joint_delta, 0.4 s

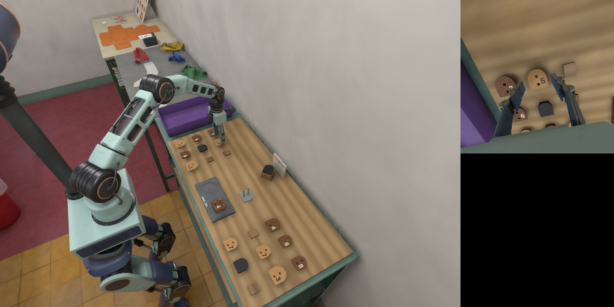R joints -34 62 -6 65 7 54 27, 575 325 62, 0 -1 -100, 1 -100 1, 67. Torso joints 387. Base. Camera 216 -611 995, 28 62 -73, 90 -44 -3

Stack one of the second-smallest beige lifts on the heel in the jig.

R500513500500502487504500
